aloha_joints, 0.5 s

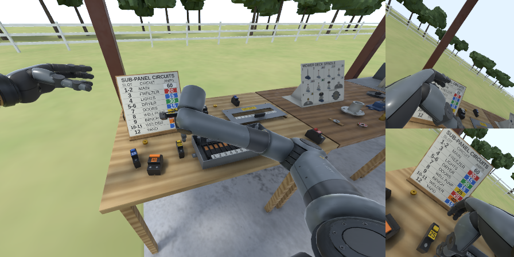R joints 51 52 -43 119 43 -92 65, 589 -120 121, 0 1 -100, 100 -3 0, 69, tips 17 3 124, 27 89 125, 6 89 125, -13 40 67. L joints 36 60 -1 103 -90 50 -115, 587 137 370, 19 -94 -27, -98 -18 -5, 96, tips 17 13 122, 29 -106 124, 6 -107 125, -18 -107 121. Torso joints 588. Base. Camera 133 -26 496, 76 -24 -61, -30 -95 0
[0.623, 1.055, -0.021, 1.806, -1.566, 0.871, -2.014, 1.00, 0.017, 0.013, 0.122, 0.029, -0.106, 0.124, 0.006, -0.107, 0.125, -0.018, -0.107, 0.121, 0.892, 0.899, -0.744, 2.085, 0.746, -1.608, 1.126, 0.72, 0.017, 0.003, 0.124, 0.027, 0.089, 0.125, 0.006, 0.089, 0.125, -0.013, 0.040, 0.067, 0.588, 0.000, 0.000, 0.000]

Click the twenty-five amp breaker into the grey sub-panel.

[0.623, 1.054, -0.020, 1.807, -1.566, 0.871, -2.014, 1.00, 0.017, 0.013, 0.122, 0.029, -0.106, 0.124, 0.006, -0.107, 0.125, -0.018, -0.107, 0.121, 0.882, 0.898, -0.752, 2.085, 0.733, -1.598, 1.129, 0.71, 0.017, 0.005, 0.124, 0.027, 0.088, 0.125, 0.006, 0.087, 0.125, -0.013, 0.040, 0.066, 0.588, 0.000, 0.000, 0.000]
